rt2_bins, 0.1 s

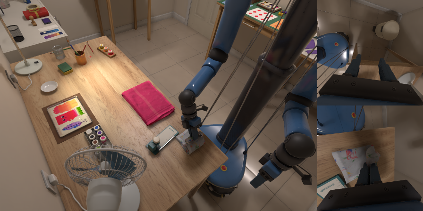R 394 -8 817, 0 46 -89, -2 89 46, 9. L 388 311 936, 20 1 -98, 98 0 20, 52. Base. Camera 876 264 1656, -42 -49 -76, -80 60 5

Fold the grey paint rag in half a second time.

0 128 128 128 128 128 128 237 128 128 128 128 128 128 114 128 128 128
